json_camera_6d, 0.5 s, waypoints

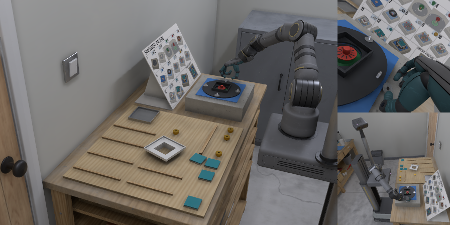R 287 -160 2010, -12 95 29, -93 -21 31, 15, tips 14 20 91, 14 59 91, 6 37 62. Base. Camera 947, 2 -86 -50
{"arm": {"position": [0.287, -0.160, 2.010], "rotation": [-0.355, 0.234, -0.905, -0.927, -0.212, 0.309], "gripper": 0.015, "thumb": [0.014, 0.020, 0.091], "index": [0.014, 0.059, 0.091], "middle": [0.006, 0.037, 0.062]}, "base": [0.000, 0.000, 0.000]}

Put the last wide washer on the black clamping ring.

{"arm": {"position": [0.287, -0.150, 2.015], "rotation": [-0.356, 0.277, -0.892, -0.927, -0.224, 0.301], "gripper": 0.015, "thumb": [0.014, 0.019, 0.091], "index": [0.014, 0.059, 0.091], "middle": [0.006, 0.036, 0.062]}, "base": [0.001, -0.001, 0.000]}
